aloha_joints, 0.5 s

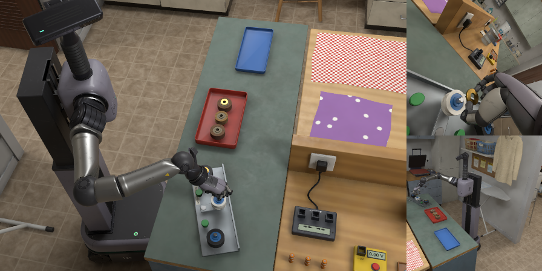R joints 133 86 51 107 -111 -63 42, 496 -384 1008, 2 -1 -100, 96 -29 2, 14, tips 14 21 90, 14 57 91, 5 38 53, -8 36 47. Torso joints 777. Base. Camera 528 -1163 2381, -5 60 -80, 100 -1 -7
[2.320, 1.505, 0.897, 1.868, -1.940, -1.106, 0.736, 0.17, 0.014, 0.021, 0.090, 0.014, 0.057, 0.091, 0.005, 0.038, 0.053, -0.008, 0.036, 0.047, 0.777, 0.000, 0.000, 0.000]

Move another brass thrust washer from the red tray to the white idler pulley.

[2.279, 1.515, 0.858, 1.888, -1.996, -1.043, 0.783, 0.00, 0.014, 0.027, 0.088, 0.015, 0.049, 0.088, 0.005, 0.038, 0.053, -0.008, 0.036, 0.047, 0.777, 0.000, 0.000, 0.000]
